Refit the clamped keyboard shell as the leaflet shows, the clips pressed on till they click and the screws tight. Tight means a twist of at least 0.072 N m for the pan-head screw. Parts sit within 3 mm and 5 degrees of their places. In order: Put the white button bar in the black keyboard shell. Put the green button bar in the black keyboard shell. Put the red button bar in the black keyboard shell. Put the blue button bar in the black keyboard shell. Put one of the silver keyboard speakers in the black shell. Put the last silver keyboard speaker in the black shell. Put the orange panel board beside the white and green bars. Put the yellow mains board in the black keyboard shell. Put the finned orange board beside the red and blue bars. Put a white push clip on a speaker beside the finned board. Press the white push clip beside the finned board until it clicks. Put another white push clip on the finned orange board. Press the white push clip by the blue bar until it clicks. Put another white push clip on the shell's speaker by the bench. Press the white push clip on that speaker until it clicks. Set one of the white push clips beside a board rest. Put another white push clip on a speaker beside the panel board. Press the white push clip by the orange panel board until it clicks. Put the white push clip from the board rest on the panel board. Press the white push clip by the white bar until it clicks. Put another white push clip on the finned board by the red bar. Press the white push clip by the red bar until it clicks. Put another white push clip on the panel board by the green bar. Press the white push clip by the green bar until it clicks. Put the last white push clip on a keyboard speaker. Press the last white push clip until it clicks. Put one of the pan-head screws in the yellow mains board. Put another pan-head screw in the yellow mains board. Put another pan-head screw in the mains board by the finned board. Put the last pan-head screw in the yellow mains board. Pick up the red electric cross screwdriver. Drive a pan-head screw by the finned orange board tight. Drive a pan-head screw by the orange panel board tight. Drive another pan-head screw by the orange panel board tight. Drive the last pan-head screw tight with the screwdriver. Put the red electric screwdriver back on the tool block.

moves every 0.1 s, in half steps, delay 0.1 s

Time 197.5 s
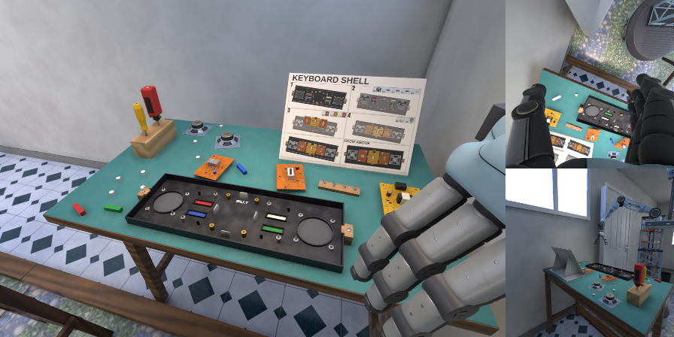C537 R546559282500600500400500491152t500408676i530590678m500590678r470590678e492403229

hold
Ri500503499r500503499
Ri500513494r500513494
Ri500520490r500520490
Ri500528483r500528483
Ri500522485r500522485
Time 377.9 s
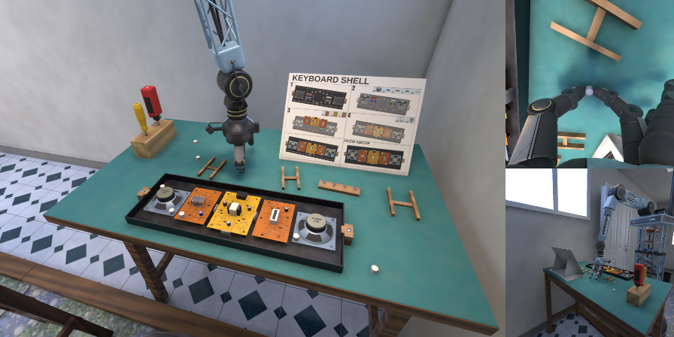C537 R482625425500600500503500600012t500481676i530625657m500516679r470621660e458444407

Rt500502499i500498502m500496498r500502498
Ri500495504r500500499
Ri500495504r500499500
Ri500496503m500497499
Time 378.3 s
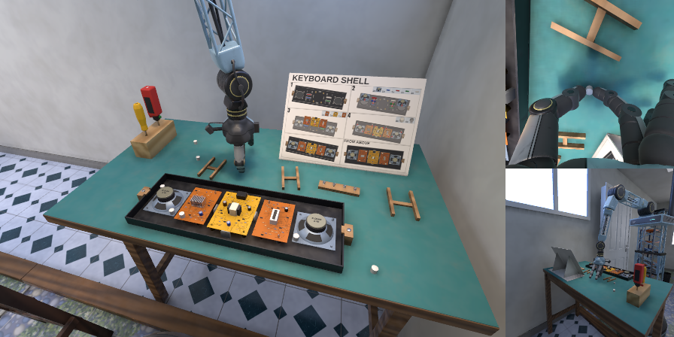C537 R482625425500600500503500600010t500481676i530621660m500515678r470619662e458444407

R500498500i500496503r500502498
R500482500
R501462496
R507444482
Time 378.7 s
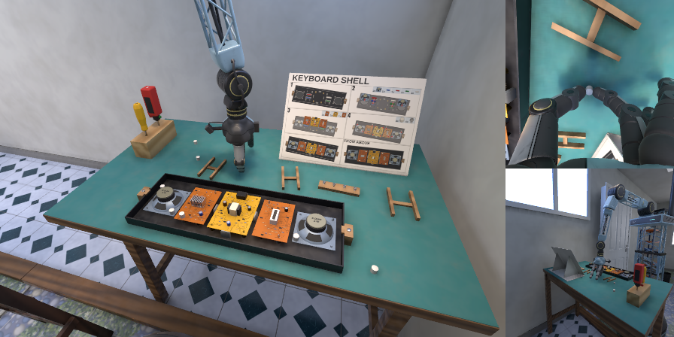C537 R482623425500600500503500600010t500481676i530617663m500515678r470615665e458440406

R515436463500498500500
R528438445500496500500
R534448427499496502500
R538460417499496502500
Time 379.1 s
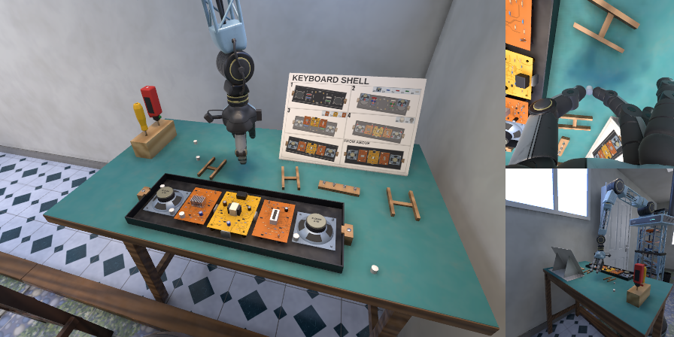C537 R486610416501600501500499600010t500481676i530617663m500515678r470615665e467426398

R537470414499496502500
R538480410499496502500
R538488410499496502500
R540502411500494500500
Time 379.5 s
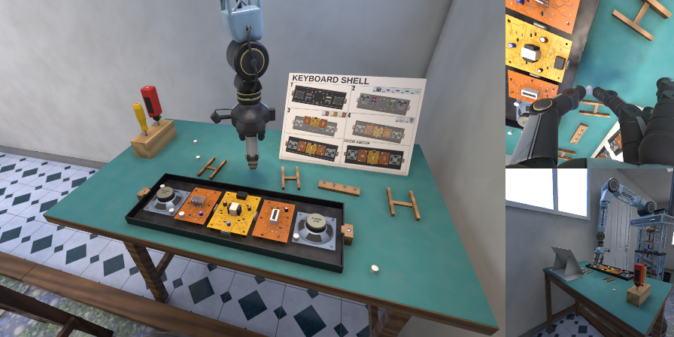C537 R494604397500600500497500600010t500481676i530617663m500515678r470615665e483419384

R537516414
R530536426499498502500
R525548445500498500500
R511550471
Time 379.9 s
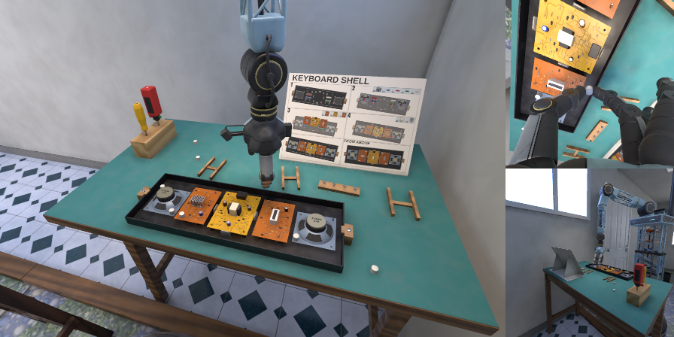C537 R502609380500600500494500600010t500481676i530617663m500515678r470615665e497426372

R505540488
R501522498
hold
hold
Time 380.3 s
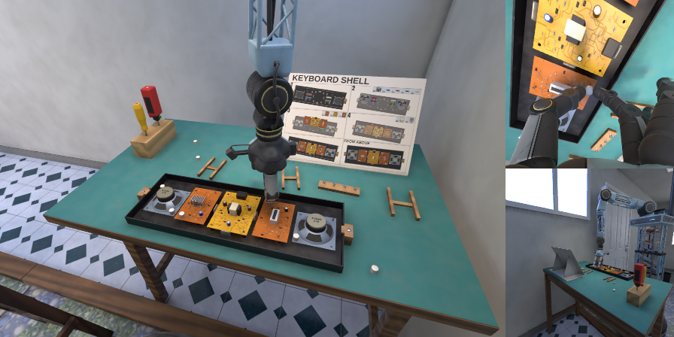C537 R503616378500600501494499600010t500481676i530617663m500515678r470615665e500431371

hold
R500506500
R500514500t500501499i500499501m500498499r500504497
R500516500t500501500m500499500r500501499
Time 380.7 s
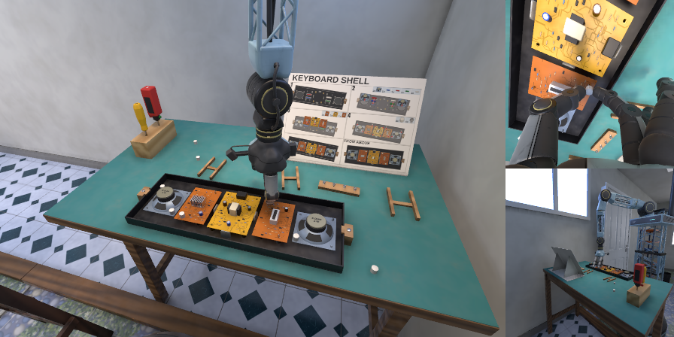C537 R503617378500600501494499600011t500481676i530616664m500515678r470615665e500432371

R500512500t500499500i500500499m500501500r500501500
R500508500i500500499r500499501
R500504500t500499500i500501499m500501500
R500502500t500498500m500501500
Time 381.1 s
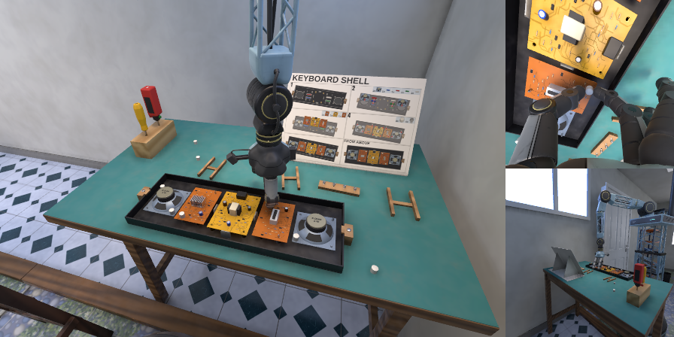C537 R503619378500600501494499600013t500480676i530616663m500516679r470615665e500434371

Rt500497500m500503500
Rt500498500i500502499m500503500r500502498
R500498500t500499500i500505497r500506495
R500492500t500501500i500506496r500508494
